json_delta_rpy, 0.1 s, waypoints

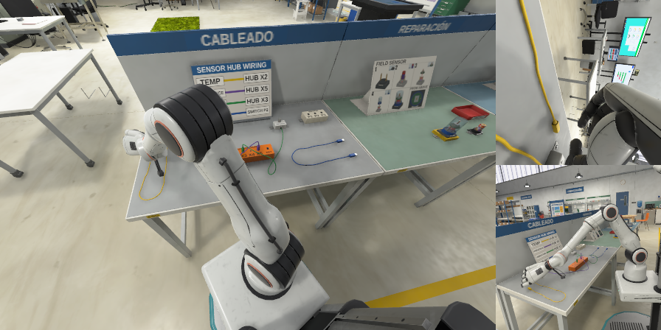R 795 167 57, 72 -41 -56, 49 87 -1, 12, tips 24 43 155, 25 90 156, 9 61 105, -14 57 94, -30 56 85. Base. Camera 6 115 658, 53 -35 -77, -55 -84 0

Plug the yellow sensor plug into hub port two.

{"arm": {"position": {"x": 1.1, "y": 1.7, "z": -6.0}, "rotation": {"roll": 0.3, "pitch": -0.3, "yaw": -0.2}, "thumb": {"thumb_x": 0.1, "thumb_y": -0.7, "thumb_z": 0.2}, "index": {"index_x": -0.1, "index_y": 1.1, "index_z": 0.0}, "middle": {"middle_x": -0.2, "middle_y": 0.6, "middle_z": 0.0}, "ring": {"ring_x": -0.8, "ring_y": -0.1, "ring_z": -0.8}, "little": {"little_x": 0.3, "little_y": 0.0, "little_z": 0.0}}}
